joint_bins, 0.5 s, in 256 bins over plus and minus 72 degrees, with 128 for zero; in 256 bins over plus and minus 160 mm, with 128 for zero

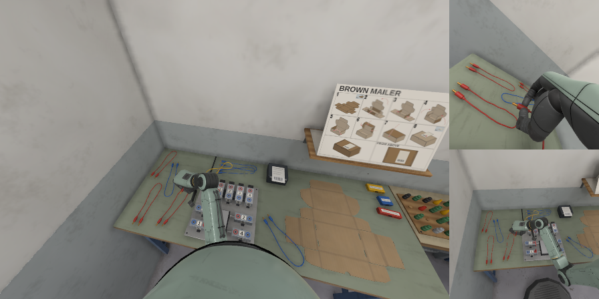R joints -17 5 111 34 -78 -46, 523 275 141, 15 18 -97, 39 89 23, 0, tips 23 42 129, 25 66 132, 8 55 75, -14 52 67. Torso joints 771. Base. Head 7 46. Camera 110 10 893, 69 8 -72, 11 -99 0

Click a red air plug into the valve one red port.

148 136 119 152 112 66 0 128 129 127 128 128 127 128 128 128 128 128 128 128 128 128 128 128 128
